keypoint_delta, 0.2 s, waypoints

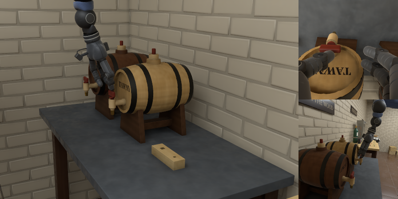R -163 303 1356, 25 95 18, -49 -4 87, 57, tips 0 -40 176, 15 40 178, -15 39 178. Camera 521, 0 26 97, 100 -1 0

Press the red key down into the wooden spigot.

R502511499500501500495498508t500499501i500500500m500500500
